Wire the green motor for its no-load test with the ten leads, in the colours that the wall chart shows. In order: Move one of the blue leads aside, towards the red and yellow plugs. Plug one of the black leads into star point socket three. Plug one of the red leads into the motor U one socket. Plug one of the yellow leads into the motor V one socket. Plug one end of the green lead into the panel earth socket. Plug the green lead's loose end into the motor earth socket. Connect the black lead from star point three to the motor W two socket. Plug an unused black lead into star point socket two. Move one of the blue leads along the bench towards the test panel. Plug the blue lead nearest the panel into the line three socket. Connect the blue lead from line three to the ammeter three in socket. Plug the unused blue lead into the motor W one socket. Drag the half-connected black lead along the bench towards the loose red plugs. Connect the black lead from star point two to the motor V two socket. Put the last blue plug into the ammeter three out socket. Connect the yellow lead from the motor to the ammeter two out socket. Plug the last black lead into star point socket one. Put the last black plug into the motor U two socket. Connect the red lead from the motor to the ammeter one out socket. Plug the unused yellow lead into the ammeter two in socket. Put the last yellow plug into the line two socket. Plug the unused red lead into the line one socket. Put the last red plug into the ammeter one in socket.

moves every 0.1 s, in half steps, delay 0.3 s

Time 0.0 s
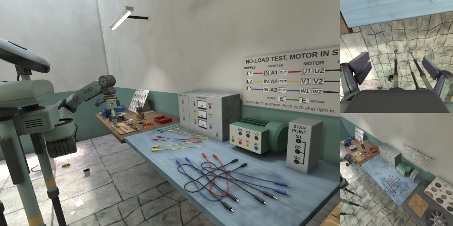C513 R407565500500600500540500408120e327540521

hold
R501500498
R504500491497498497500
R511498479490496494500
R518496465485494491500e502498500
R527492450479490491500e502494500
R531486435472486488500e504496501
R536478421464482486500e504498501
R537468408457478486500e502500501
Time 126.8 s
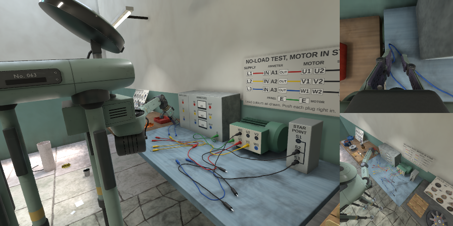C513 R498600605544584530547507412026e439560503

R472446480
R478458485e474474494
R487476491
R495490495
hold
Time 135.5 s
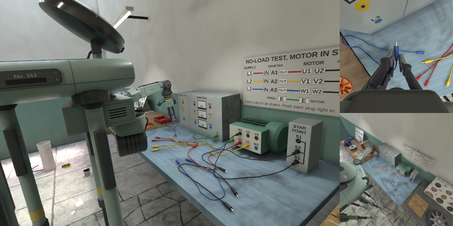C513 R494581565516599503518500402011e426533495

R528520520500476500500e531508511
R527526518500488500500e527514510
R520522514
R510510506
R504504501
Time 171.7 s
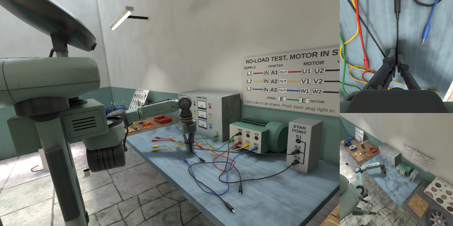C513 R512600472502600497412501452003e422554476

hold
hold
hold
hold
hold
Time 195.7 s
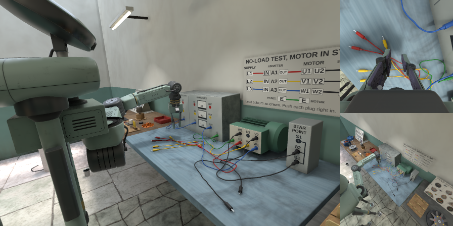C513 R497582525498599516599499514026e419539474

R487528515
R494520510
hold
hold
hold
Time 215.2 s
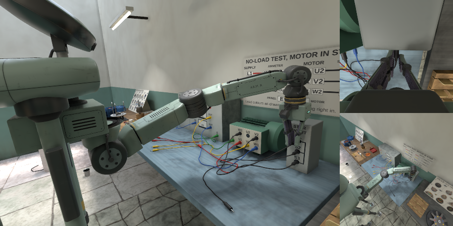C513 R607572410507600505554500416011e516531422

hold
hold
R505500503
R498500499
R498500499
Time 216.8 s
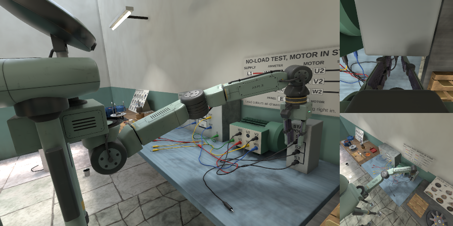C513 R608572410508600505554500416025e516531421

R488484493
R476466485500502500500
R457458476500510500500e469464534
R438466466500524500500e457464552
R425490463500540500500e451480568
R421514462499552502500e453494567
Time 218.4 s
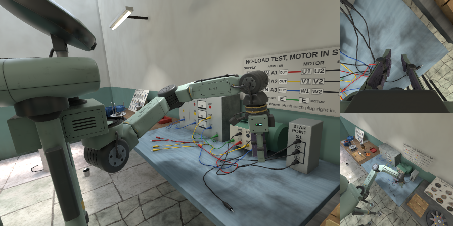C513 R565573389510599497468501405026e492527452

R421524462498558500500e494530516
R429524464498552500500e498528511
R447526470499540502500e505524505
R465530474499528502500e510522500
R485532479499516502500
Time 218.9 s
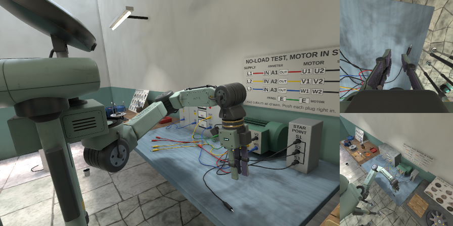C513 R540581377507599492419501442026e488535458

R498530484
R504516491
hold
hold
R496516509
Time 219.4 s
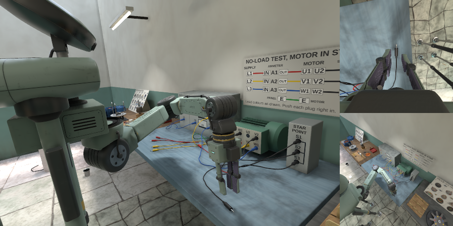C513 R532589371504599490408500462026e491540457

R493534514502500500500
R494542516
R494542516
R495536512e488512511
R498528507
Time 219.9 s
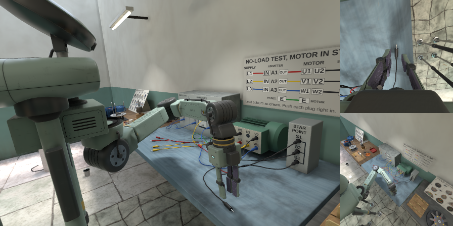C513 R532593372504599491408500462026e490542459

R499520502
R500520500
hold
R500504500
R500504500500500500474
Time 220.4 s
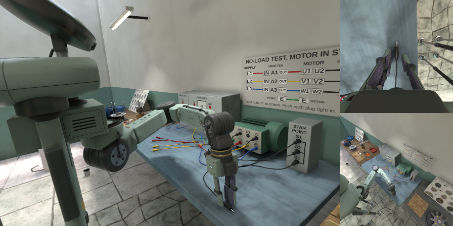C513 R531602374504600491408500462026e488546461

hold
hold
hold
hold
hold
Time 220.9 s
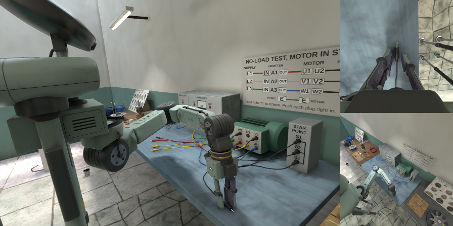C513 R531603374504600491408501462024e488547461

hold
hold
hold
hold
R505486511500492502500
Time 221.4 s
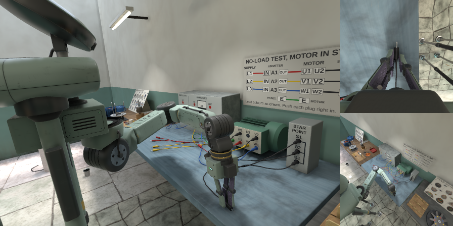C513 R531603374504600491408501462011e488547461

R510466522500484502500
R516452531500478500500
R517450535500476500500
R513460528500480500500
R509472518500486500500e486480503
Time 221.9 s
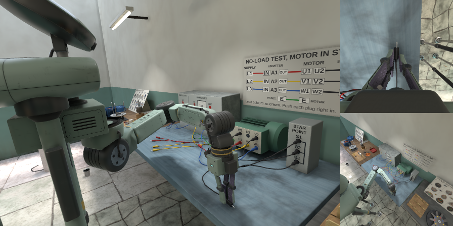C513 R532600377504600491410500456011e487545462

R504486509
hold
hold
R507496513500490500500
R515490529500478500500
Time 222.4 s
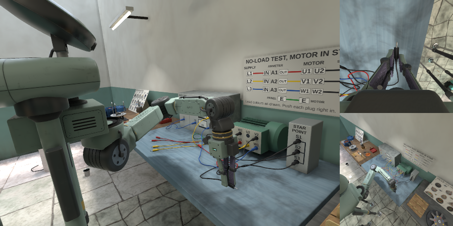C513 R535590383506600492418500443011e483540463

R524484548500466500500
R530480563500456500500
R534478570502450500500e467476510
R537476573502448500500e469472508
R537474577502446500500e474474504
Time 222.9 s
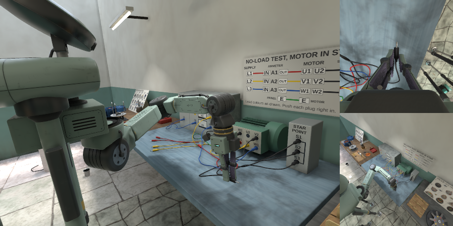C513 R538588389507600493428500431011e480539465

R537474577500444498500e476478504
R537476575500444498500
R539476575502446500500
R539476577502444500500
R539474577502444500500e498476492
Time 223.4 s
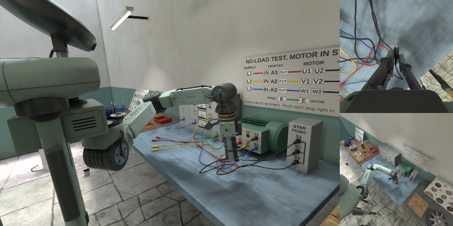C513 R548582409509600497470500405011e472533467

R537474577500446500500e502474489
R537476573500448500500
R535480566501452498500
R533488560501458498500
R534504545502474500500
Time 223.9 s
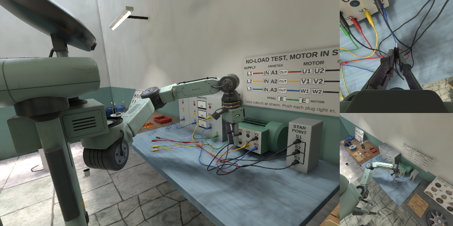C513 R558575430509600502522500402011e471528465

R533518533502486500500
R526522522502494500500e517506494
R518520514
R510512506
hold
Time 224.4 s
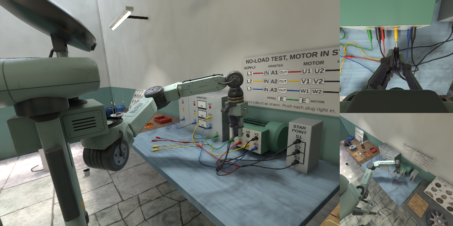C513 R568574445508600505551500414011e476528463

hold
hold
hold
R504506501500498500500
R509510502
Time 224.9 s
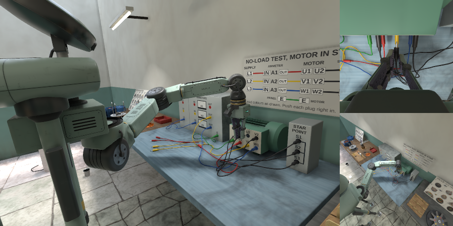C513 R570576447509599505552500415011e478529462

R511508503
R512504505
R510500508
R512500507
R515500509
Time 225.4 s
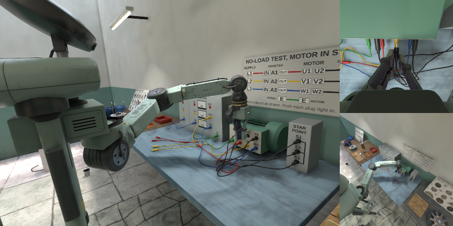C513 R572578447508600505553500415011e479530462

R519500510
R519498512
R519498510
hold
hold
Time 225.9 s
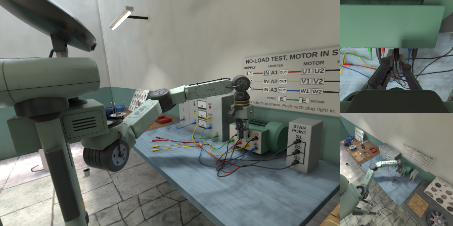C513 R575578449507600505553500415011e482531460

R502500501501500496500
R498500499
R497498497
hold
hold
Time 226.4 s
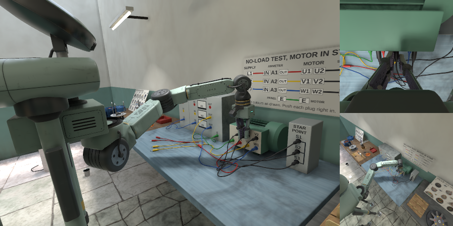C513 R576578450507600505553500415011e484532460

R498498499500500500515
hold
hold
hold
hold
hold
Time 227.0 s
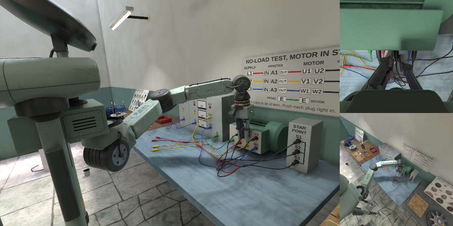C513 R576578450508599505553500415017e482531460

R495490495e496488499
R485474489e487480499
R469462491500494500500e474476504
R452460497498482500500e461472510
R444476516498468500500
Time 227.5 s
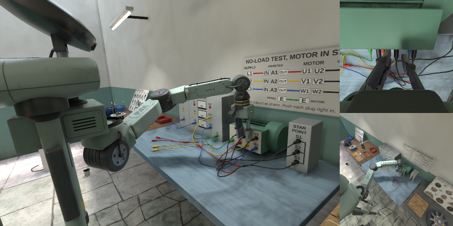C513 R576578449508600505553500415026e482530460

R443498537500456500500
R443516551500446502500
R445522555499444502500e453518526
R445520555500444500500e453522526
R445522555500444500500e451510520
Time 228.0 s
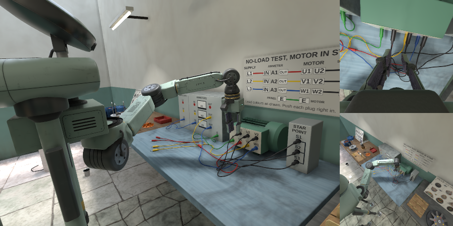C513 R563571452508599507570499429026e471525464

R445520553500444502500e452502514
R445520553500444502500e453498509
R445522555500444500500e450496508
R443522555500444500500
R447520552500446502500
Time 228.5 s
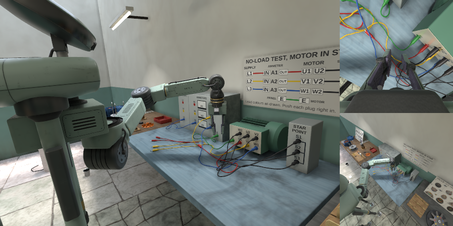C513 R548576467503599510597500475026e457528470

R452520549500450502500
R461520541500460500500
R467526535500470500500e474506504
R480528526500482500500e484508504
R490528517e493508504
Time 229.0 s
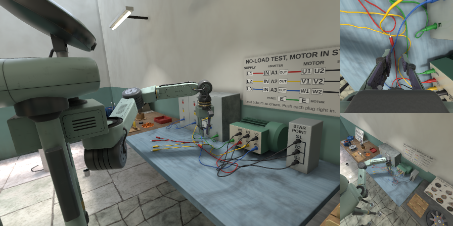C513 R535582480498599510598500522026e445528472

R496520509
hold
R500502500
R500500500
hold
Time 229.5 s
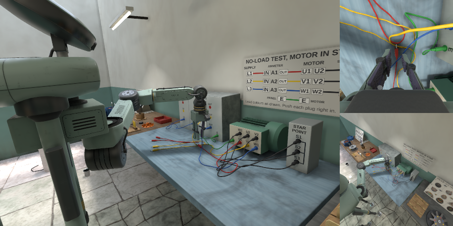C513 R529589487496599509591500541026e441530473

hold
R491510515500496500495
R484520529500492500500
R486530528500492500500
R492538518
R497542505500498502500
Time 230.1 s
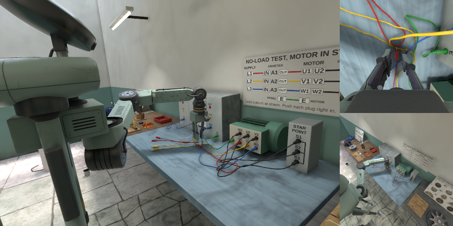C513 R527591489496599509591500542022e440531473

R501538496
R508524484e506504501
R512510474e508496498
R515500470e510494498
R516500471
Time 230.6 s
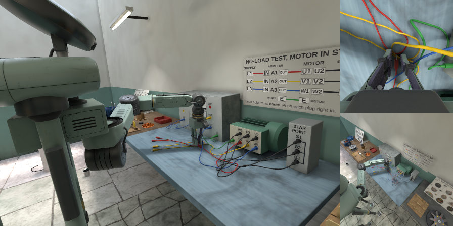C513 R526600492495599509589501545021e440536475

R513506476
R507512486
R502510493
R501504498
hold
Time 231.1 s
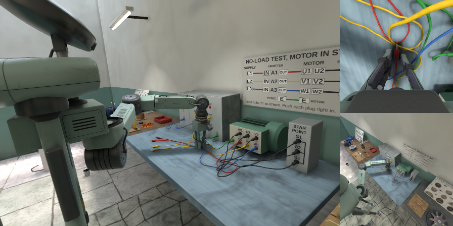C513 R530601485495599509589500545021e443536475

R500500500500500498479
hold
R500500500500500500500
hold
hold
hold
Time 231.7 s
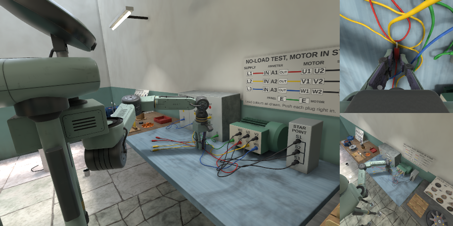C513 R530603484496599509589500545014e442537475

hold
hold
R492498492
R482496486
R479496482
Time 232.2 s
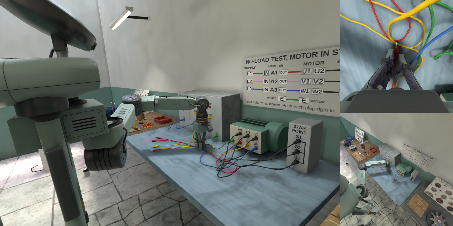C513 R530603484495599509589500545011e443537475

R481500482
R484502485
R487502489500500500514e487490497
R492502494500500500507e493492498
hold
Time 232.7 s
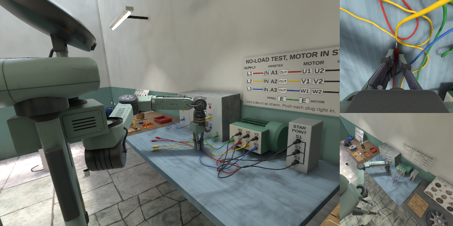C513 R526602481495599510589500545011e439536475

hold
hold
hold
R500502500
R500504500500500500482
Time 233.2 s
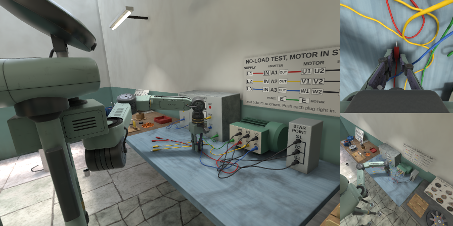C513 R524603479495599509589500545018e437535474

hold
hold
hold
R502502500
hold
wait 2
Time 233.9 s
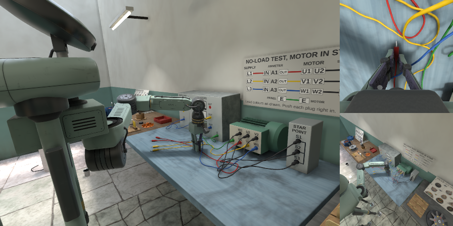C513 R524603479495599509589500545012e437535474

hold
hold
R500484500
R500464500500502500500
R500448502
R502446501500502500500
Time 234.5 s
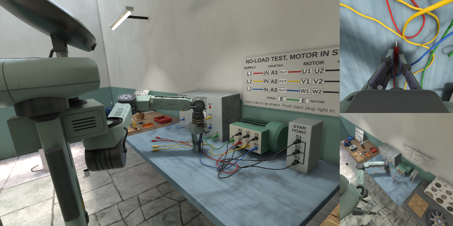C513 R524603479495599509589500545011e437535474

R500456502
R500470502e501482494
R500484500
hold
hold
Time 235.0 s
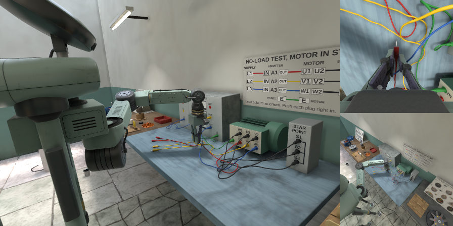C513 R524591480496599510590500544011e437531473

hold
R501480504500506500500
R502458508500512500500
R506440517500526500500
R508434525500540500500e506480492
R512440530500548500500
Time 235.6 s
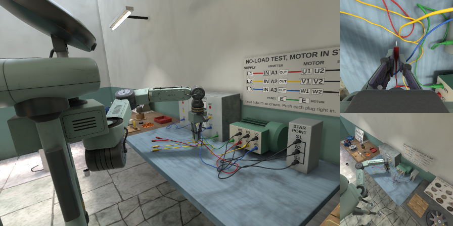C513 R525586480496599510591500541011e437529472

R512448534500552500500
R513456536500554502500
R513456536502554501500
R513454536502556500500e514494497
R511454536502556500500e514492497
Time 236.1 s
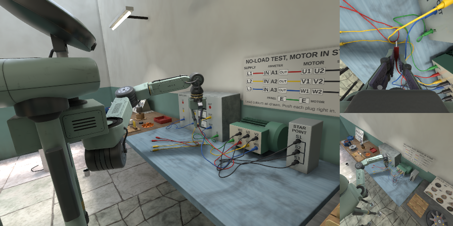C513 R527571488500600510600500501011e439526471

R511454536502554500500e520494497
R513456536500554500500e524496496
R513456536500554500500e527494493
R513456536502554500500e531492492
R512460532502550500500e531492492
